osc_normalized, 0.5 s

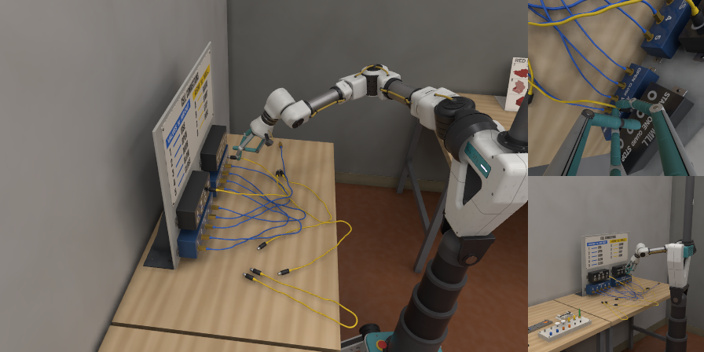R 643 -500 147, 49 -11 -87, 84 -20 50, 24, tips 0 41 169, 6 2 198, -8 3 199. Base. Camera 662 789 1052, -7 -79 -61, -100 7 3

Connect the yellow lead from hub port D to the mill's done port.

[0.030, -0.004, 0.017, 0.000, 0.000, 0.000, 0.49, 0.000, 0.000, 0.000, 0.000, 0.000, 0.000, 0.000, 0.000, 0.000, 0.000, 0.000, 0.000]
